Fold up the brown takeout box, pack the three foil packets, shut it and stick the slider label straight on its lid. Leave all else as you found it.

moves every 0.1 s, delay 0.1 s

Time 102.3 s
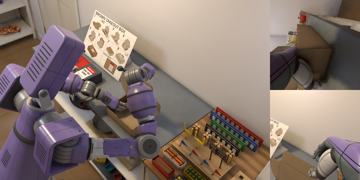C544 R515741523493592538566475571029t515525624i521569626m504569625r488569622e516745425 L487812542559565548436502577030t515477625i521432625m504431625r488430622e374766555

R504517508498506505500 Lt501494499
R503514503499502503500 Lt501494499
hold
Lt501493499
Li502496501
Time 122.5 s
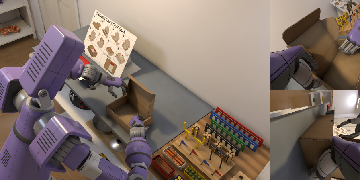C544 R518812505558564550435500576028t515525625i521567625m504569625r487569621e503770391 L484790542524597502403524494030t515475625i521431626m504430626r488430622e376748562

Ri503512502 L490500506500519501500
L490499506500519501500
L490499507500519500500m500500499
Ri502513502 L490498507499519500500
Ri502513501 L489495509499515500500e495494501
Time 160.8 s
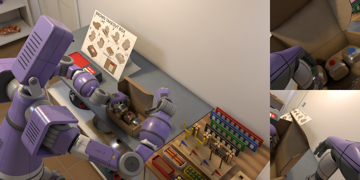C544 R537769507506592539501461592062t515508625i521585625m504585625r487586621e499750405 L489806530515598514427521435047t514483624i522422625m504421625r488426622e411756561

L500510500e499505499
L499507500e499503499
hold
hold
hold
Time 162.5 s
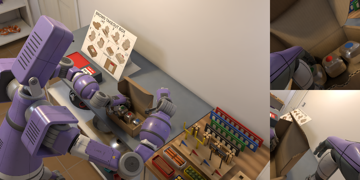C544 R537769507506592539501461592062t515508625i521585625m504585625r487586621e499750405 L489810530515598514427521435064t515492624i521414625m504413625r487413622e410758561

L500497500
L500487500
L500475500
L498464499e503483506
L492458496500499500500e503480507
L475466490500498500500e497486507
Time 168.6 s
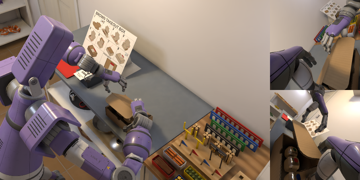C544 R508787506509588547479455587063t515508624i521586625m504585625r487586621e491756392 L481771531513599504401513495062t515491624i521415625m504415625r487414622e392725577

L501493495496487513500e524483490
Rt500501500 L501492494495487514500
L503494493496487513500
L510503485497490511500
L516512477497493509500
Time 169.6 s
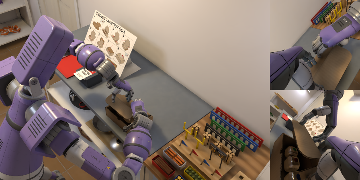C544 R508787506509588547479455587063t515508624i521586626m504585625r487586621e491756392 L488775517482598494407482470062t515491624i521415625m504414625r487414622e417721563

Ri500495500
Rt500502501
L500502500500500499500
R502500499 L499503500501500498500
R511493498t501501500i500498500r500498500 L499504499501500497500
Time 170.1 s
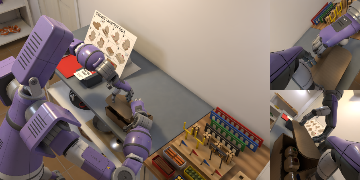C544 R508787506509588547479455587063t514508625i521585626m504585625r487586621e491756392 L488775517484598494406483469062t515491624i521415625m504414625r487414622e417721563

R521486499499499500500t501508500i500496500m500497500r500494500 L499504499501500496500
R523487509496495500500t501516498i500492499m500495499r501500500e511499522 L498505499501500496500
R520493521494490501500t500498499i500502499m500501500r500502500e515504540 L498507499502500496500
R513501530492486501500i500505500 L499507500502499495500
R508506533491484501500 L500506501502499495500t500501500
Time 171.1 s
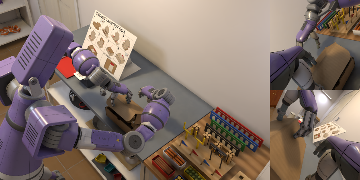C544 R520788529489597523444475579063t515508624i521586626m504586625r487586621e500753442 L488780517501600500405501468064t515493625i521415625m504414625r487414622e413725566

R500531518494490501500 L501503501502500496500
R498538507496495500500 L500503501502500496500t500498500
R497537498 L501503501501500496500t499498500
R494527492 L503508503501500496500
R492516491 L506514506502500495500t499497500
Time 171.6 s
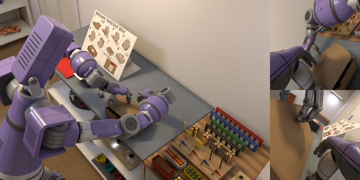C544 R518803533486598516436479574063t515508624i521586626m504586625r487586621e496754456 L488781517508600502405508469064t516493625i521415625m504414625r487414622e413726567

R495507494 L506516507502500495500
L505515505502500495500e498509502
L500515502503500492500t499496500
Ri502499500 L496514498504500489500
L494512497504500488500t498494499
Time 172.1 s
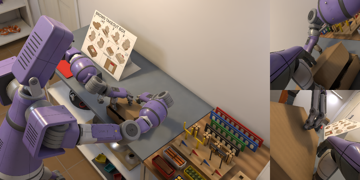C544 R517806531486598516437479575063t515508624i520586625m504586625r487586621e496758451 L490789519521598507407522469065t516494624i521415625m504414625r487414622e411734567

Ri502498500 L494510496504500489500
L495508497502500495500
Ri502499500 L496506497499500501500t499496500
L498504499497500508500
Ri502499500 L498505499496500514500t499496501e506488498
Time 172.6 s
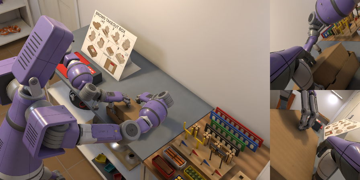C544 R517806531486598516437479575062t515508624i521586625m504586625r487586621e496758451 L487792517525596508409527469064t515491624i521412625m504413625r487414622e410738567

Ri502499500 L498506498495500517500i500503501e508485497
L499506499494500518500i499504501m500502501
L500506499493500518500t499500500i499504500
L501506500494500517500i499505500m500502501
L501506499495500515500t500502500
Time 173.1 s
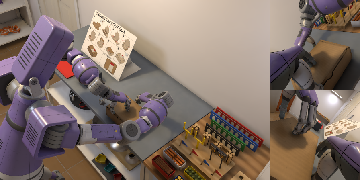C544 R517806531486598516437479575062t515508624i522585625m504586625r487586621e496758451 L486795517498600499405498468060t514489625i521415626m504414625r487414622e413733566

Ri501499501 L502505499496500512500t501503500i501500500
Ri500499501 L500504499497500507500i500498500m500502500
hold
Li500497500
Li501497500
R500498500t500504500m500497500r500497500 L499503499t500498500i501502500m500504501r500503500
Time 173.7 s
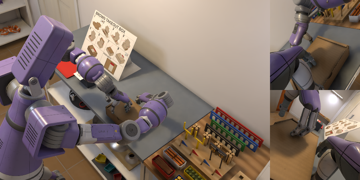C544 R517806531486598516437479575062t515508624i522585626m504586625r487586621e496758451 L486795516485599495406484468062t515492625i520416625m504414625r487414622e416732564

R502489501t500509500i499494499m500492500r500491500 L498492500t500492500i501508500m500509500r500508500
R505477500t500513500i499490499m500488500r500488500e506487499 L497479503501500500500t500489500i501512500m500512500r500512500e497484503
R507467496502500501500t500512500i499489499m500488500r500488500e508484493 L494475513504496494500t500489500i500512500m500512500r500512500
R508464488504501503500t500510500i500488500m500488500r500488500 L488483523506493489500t500490500i500505500m500505500r500505500
R509470475507502506500t500509500i500489500m500488500r500488500 L485492530508492486500t500497500i500504500m500505500r500505500
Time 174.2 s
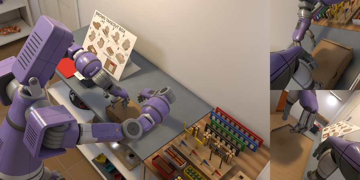C544 R519796529486597518437477574037t515521624i521574625m504573625r487573621e498754449 L484788520490599498407490465038t515481625i521428625m504428625r487427622e414727565

R510478462510503508500t500509500i500489500m500490500r500490500 L485496532509491485500t500497500
R510485455511504509500t500508500i500495500m500495500r500495500 L485498530509491486500t500498499i500503499
R509486456511504509500t500503500i500496500m500497500r500497500 L485498530509491486500t501492498i499505499m500503499e476504512
R507488463509503508500t500503500i500497500 L484498530509491486500t500498500i500501500m500501500
R505492473507502506500t500504498i500496499m500497499 L484497530509491486500t500496500i500502500m500501500
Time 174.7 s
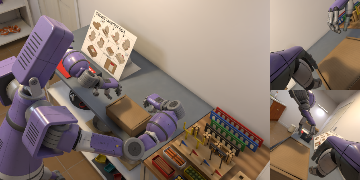C544 R523784510475590536447456572016t515531624i521563625m504561625r487561622e500757428 L477786537516598514415521451026t515473623i521433625m504432625r487430622e400728574

R503495485504501504500t500501500i500499500m500499500 L483498531509491485500t500503501i500498501m500499501
R501499495t500505498i500498499m500498499 L481500532509491485500m500499500e472511508
Rt501511497i500494498m500497499 L473502532509493486500i500498500e464511508
Rt500499501i500500501m500501501 L463503532510494486500e454512508
Rt500501500i500500501m501500500 L455505529509496487500e446511506
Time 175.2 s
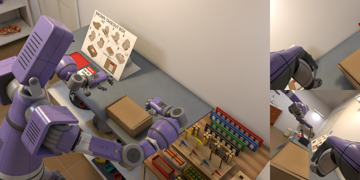C544 R524782505471587541450450570002t516540622i521557624m504558624r487561622e499758422 L467785555538587532433550445029t515475624i521432625m504431625r487430622e385734579

Rt499493503i500504502m500502501 L450506526508498489500e439508502
Rt500496501m500501500 L449507522507500491500
Ri500501500 L447507521507501492500e426507488
L448507520507501493500e427503482
L448507520507501493500e431499475
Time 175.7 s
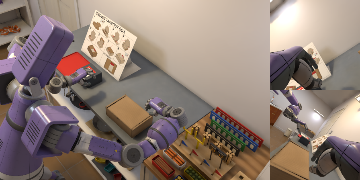C544 R524782505471587541450450570012t515533624i521560626m504560625r487561622e499758422 L441787568552573544445568452029t515475624i521431625m504431625r487430622e351738578

L450507520507501492500e442492474
L449507520507501493500
L457506517506501494500
L466505513504501495500
L481503507
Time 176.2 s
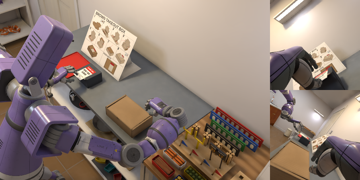C544 R524782505471587541450450570012t515533624i521560625m504560625r487561622e499758422 L416790578561561551453580461029t515475624i521431625m504431625r487430622e322734566

L494501503501500499500
hold
hold
hold
hold
L499507500503500497500
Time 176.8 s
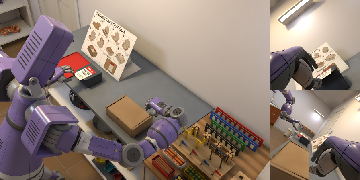C544 R524782505471587541450450570012t515533624i521560625m504560625r487561622e499758422 L413791580562559551455581463029t515475624i521431625m504431625r487430622e320732564

L500514501505500494500
L506516507505500494500
R500500500 L513513512503500496500
L515508513502500498500e512512506
L513503511e507507503
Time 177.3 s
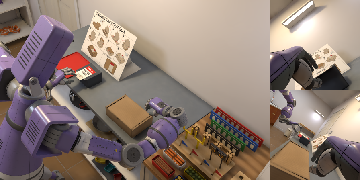C544 R524782505471587541450450570012t515533624i521560625m504560625r487561622e499758422 L416796583567551554461586468029t515475624i521431625m504431625r487430622e328739569

L511500510
L511498509
L506501505
hold
hold
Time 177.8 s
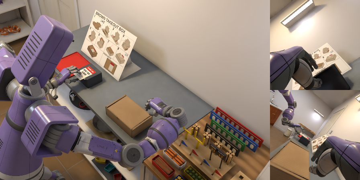C544 R524782505471587541450450570012t515533624i521560625m504560625r487561622e499758422 L421797587567550555461587469029t515475624i521431625m504431625r487430622e331741571

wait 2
Lt500495500i500504500m500505500r500505500
hold
Lt500495500i500504500m500505500r500505500
Lt500496500i500504500m500505500r500505500
Lt500496500i500504500m500505500r500505500
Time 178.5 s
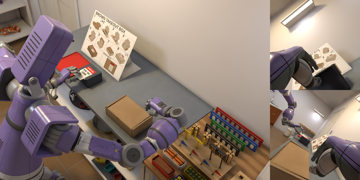C544 R524782505471587541450450570012t515533624i521560625m504560625r487561622e499758422 L421797587567550555461587469021t515471624i521435625m504436625r487435622e331741571

Lt499496500i500504500m500505500r500505500
Lt499496500i500504500m500505500r500505500
Lt500496500i500504500m500505500r500505500
Lt500495500i500504500m500505500r500506500
Lt500495500i500505500m500505500r500506500
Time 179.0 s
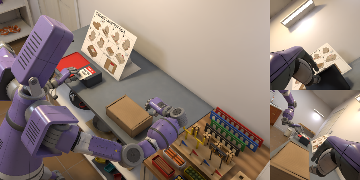C544 R524782505471587541450450570012t515533624i521560625m504560625r487561622e499758422 L421797587567550555461587469008t515465624i521441625m504443625r487443622e331741571

Lt500495500i500505500m500505500
Lt500500499i500505500m500500499
Lt500497499i500501500m500502499r500503500
Lt501489496i500504498m501504498r500504500
Lt502481493i499507496m501506497r501503499
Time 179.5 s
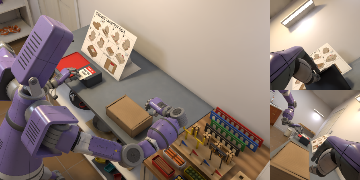C544 R524782505471587541450450570012t515533624i521560625m504560625r487561622e499758422 L421797587567550555461587469002t515463625i521446626m504446626r487449622e331741571

Lt503477491i499510495m501508497r501505498
Lt502479492r501506497
Lm500508496
Lt502481492
hold
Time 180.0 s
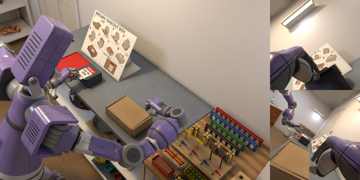C544 R524782504471587541450450570012t515533624i521560625m504560625r487561622e499758422 L421796587567549555461587469000t515459624i521447624m504447626r487449622e331741570

hold
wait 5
L499499499r502507497
L498494498
L496488496
L494481495
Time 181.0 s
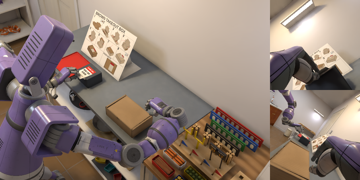C544 R524783505471587541450450571012t515533624i521560625m504560625r487561622e499758422 L421795587567550555461587469000t515458624i521447624m504448625r488451622e330740570

L495472496
L499464499t502483493i499510496r500501499
L508462498
L521466493
L534475487500499500500m501506497r499498501
